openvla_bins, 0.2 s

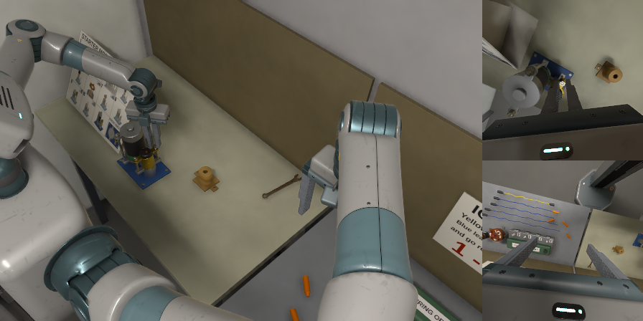R 170 125 771, -1 65 76, -72 -53 45, 128. L -296 -60 1451, -1 65 76, 98 14 -11, 17. Base. Camera 1202, 1 -65 -76

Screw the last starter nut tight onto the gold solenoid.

128 128 128 128 128 128 255 128 128 128 128 74 65 33 128 128 128
